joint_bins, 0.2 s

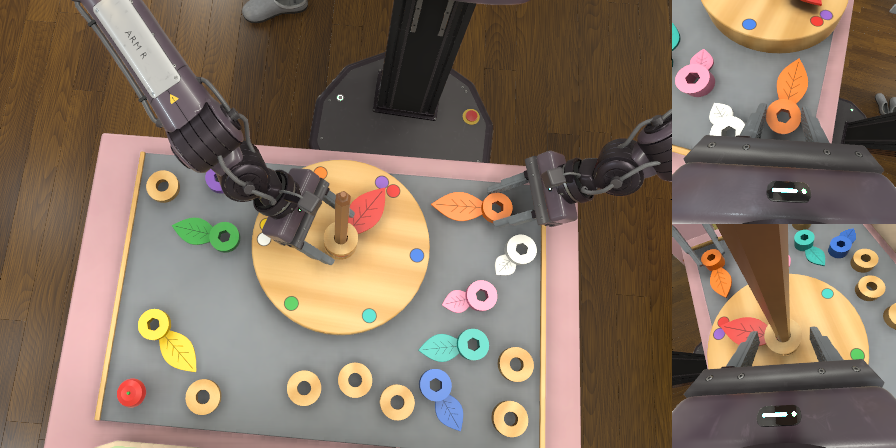R joints 70 64 -94 110 -37 9 56, 464 -117 94, 17 66 -74, 97 -25 0, 73. L joints 80 76 -123 122 -19 4 48, 358 149 41, 18 -65 -74, -96 -27 0, 49. Torso joints 760. Base. Camera 676 -86 1044, -24 -3 -97, -15 99 0

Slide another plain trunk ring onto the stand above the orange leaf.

130 145 133 128 123 138 127 169 145 135 141 141 100 135 137 91 128 128 128 128
